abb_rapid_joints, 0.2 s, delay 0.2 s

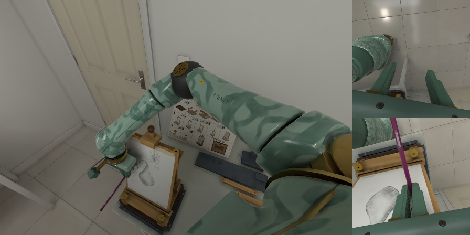R joints 94 8 -126 86 113 -63 153, 431 -39 224, -1 1 -100, 87 50 -1, 6. L joints 50 80 -49 118 122 -114 -7, 354 402 368, -1 0 -100, 98 18 -1, 54. Torso joints 473. Base. Head -35 42. Camera 97 -47 768, 61 -43 -67, -57 -82 0
T_ROB_R: MoveAbsJ [94.3,7.9,-126.4,86.0,113.3,-63.2,152.5], vmax, fine, tool0;
T_ROB_R: g_MoveTo 6.2;
T_ROB_L: MoveAbsJ [50.5,79.8,-49.4,117.9,121.5,-113.8,-6.7], vmax, fine, tool0;
T_ROB_L: g_MoveTo 54.2;
Set_torso [473.3];
Set_base [0.0,0.0,0.0];
Set_head [-34.9,42.0];

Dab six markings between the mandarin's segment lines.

T_ROB_R: MoveAbsJ [94.9,7.5,-126.4,86.6,113.6,-63.5,153.6], vmax, fine, tool0;
T_ROB_R: g_MoveTo 0.5;
T_ROB_L: MoveAbsJ [50.4,79.8,-49.3,117.8,121.5,-113.7,-6.8], vmax, fine, tool0;
